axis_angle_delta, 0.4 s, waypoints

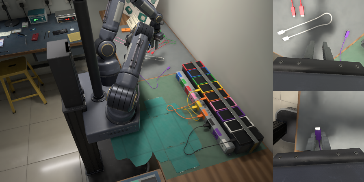R 251 301 40, 0 0 -100, 94 33 0, 15. L 427 369 131, 0 0 -100, 55 -83 0, 22. Base. Camera -52 -841 998, 19 68 -71, 96 -29 -2

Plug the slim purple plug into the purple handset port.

right position: 8.2 -10.3 2.7; rotation: 0.01 0.01 1.00 29.2; gripper: 0.0
left position: 5.6 -5.8 -2.0
base: 0.0 0.0 0.0
